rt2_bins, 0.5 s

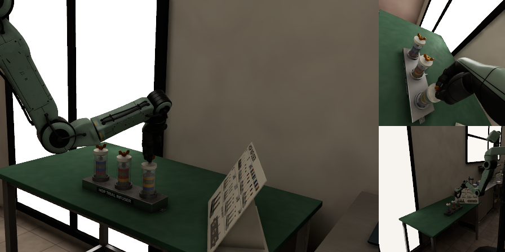R 540 -278 200, 3 -1 -100, 89 45 2, 8, tips 20 42 149, 31 68 150, 9 70 151, -13 51 67. Base. Camera -812 -818 660, 94 27 -23, 29 -96 5

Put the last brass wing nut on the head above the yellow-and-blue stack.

0 128 128 120 128 128 128 255 128 128 128 128 128 128 128 128 128 128 128 128 128 128 128
